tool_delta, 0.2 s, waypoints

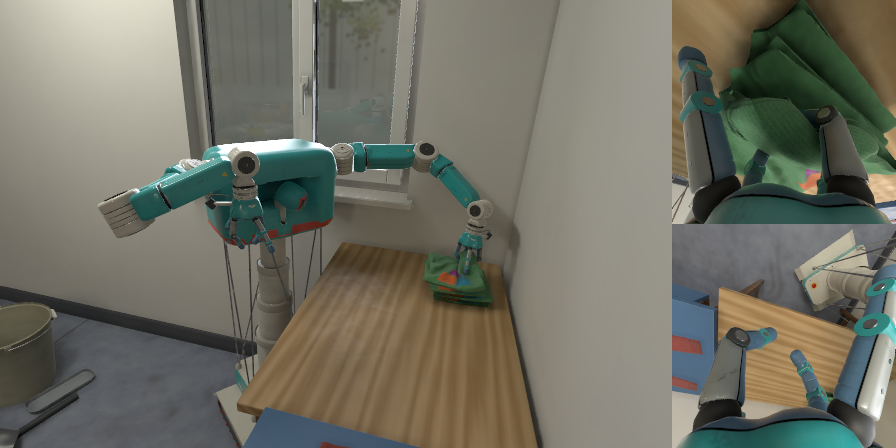R -216 441 938, 0 100 0, 68 0 74, 26, tips 0 -20 123, 96 0 108, 0 20 123, -96 0 108. L 498 681 1308, -11 99 -3, 95 10 -28, 7, tips 0 13 120, 91 0 113, 0 -7 118, -88 0 116. Base. Camera 1560, 1 38 93, 100 -3 0

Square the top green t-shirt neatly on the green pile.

R500500500500500500501t500499500i501500500m500500500r500500500 L500496501500500500493t500499500i495500503m500501500r501500501
